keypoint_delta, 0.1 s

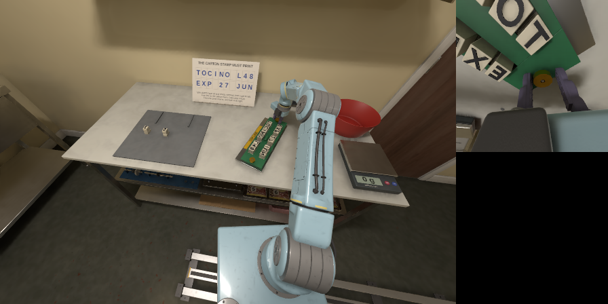R 291 607 715, 0 100 1, -48 -1 88, 35. Base. Camera 1449, 0 78 63, 100 0 0

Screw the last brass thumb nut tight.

R499501502495499509506499491 B500500500
